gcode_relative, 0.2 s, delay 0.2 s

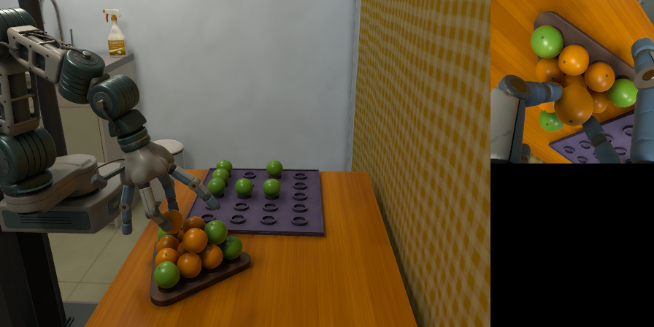R 398 -275 131, 31 0 -95, -1 100 0, 42, tips 0 -30 157, 98 0 156, 0 31 157, -97 0 156. Base. Camera 650 -1096 580, -10 92 -37, 99 10 -3

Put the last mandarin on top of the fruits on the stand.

G91 G1 X0.1 Y-0.2 Z-12.7 A0.0 B0.0 C0.0 S27.0
